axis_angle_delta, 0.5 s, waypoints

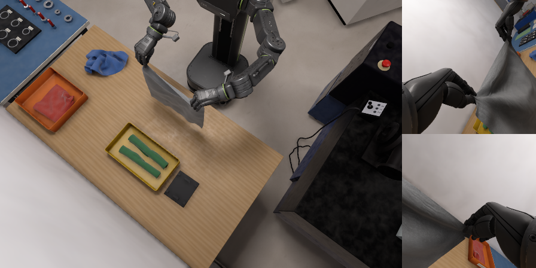R 662 -6 1186, 37 -4 -93, 92 -11 37, 0, tips 14 40 104, 19 45 106, 4 38 105, -10 39 102, -23 40 92. L 695 260 1185, 35 -35 -87, -61 61 -50, 0, tips 11 -33 105, 18 -41 105, 4 -42 107, -10 -38 102, -23 -40 92. Base. Camera 1013 501 2095, -24 -16 -96, -55 84 0

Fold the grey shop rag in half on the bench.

right position: 0.0 -0.1 0.0; rotation: 0.96 0.03 0.27 0.1; thumb: 0.5 3.5 -2.4; index: -0.5 -2.6 -1.4; middle: 0.1 -1.0 -0.7; ring: 0.0 0.0 0.0; little: 0.0 0.0 0.0
left position: 0.0 0.1 0.1; rotation: 0.50 -0.22 0.84 0.1; thumb: 0.7 -3.8 -2.4; index: -0.3 2.2 -1.2; middle: 0.1 1.4 -0.8; ring: 0.0 -0.1 0.0; little: 0.0 0.0 0.0
base: 0.0 0.0 0.0
